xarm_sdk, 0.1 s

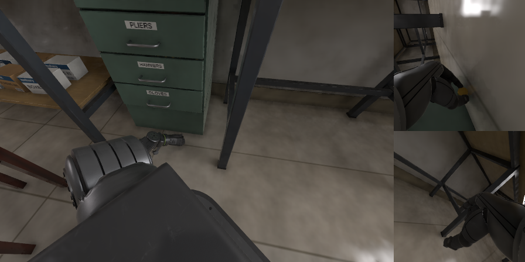R 583 -273 392, 46 0 -89, 89 0 46, 42, tips 13 2 104, 13 77 105, 5 37 63, -8 34 56, -18 33 50. L 377 506 13, 64 40 -65, -54 84 0, 7, tips 13 -25 104, 13 -53 105, 6 -37 55, -8 -34 50, -17 -34 45. Base. Head 48 50. Camera 103 57 713, 43 48 -77, 74 -67 0
right.set_servo_cartesian([582.6, -273.1, 392.1, 152.3, -0.2, 90.1])
right.set_gripper_position(443)
right.move_thumb(12.9, 2.1, 104.3)
right.move_index(12.8, 76.7, 104.9)
right.move_middle(5.2, 36.8, 62.7)
right.move_ring(-7.9, 33.6, 55.8)
right.move_little(-18.1, 33.0, 50.5)
left.set_servo_cartesian([376.7, 506.0, 13.5, -179.9, 49.1, -147.6])
left.set_gripper_position(75)
left.move_thumb(12.6, -25.3, 104.3)
left.move_index(12.7, -53.1, 105.0)
left.move_middle(5.9, -37.0, 54.8)
left.move_ring(-8.0, -33.7, 49.6)
left.move_little(-17.3, -33.7, 44.8)
base.move(0.0, 0.0, 0.0)
head.move(48.0, 49.9)

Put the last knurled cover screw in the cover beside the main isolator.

right.set_gripper_position(439)
right.move_thumb(12.9, 2.7, 104.8)
right.move_middle(5.2, 36.8, 62.8)
right.move_ring(-7.9, 33.5, 55.9)
right.move_little(-18.0, 33.0, 50.6)
left.set_servo_cartesian([376.7, 506.0, 29.9, -180.0, 49.2, -147.6])
left.set_gripper_position(0)
left.move_thumb(13.3, -35.2, 101.7)
left.move_index(14.8, -44.1, 102.0)
left.move_middle(5.9, -38.0, 52.8)
left.move_ring(-8.0, -34.7, 47.6)
left.move_little(-17.3, -33.7, 42.8)
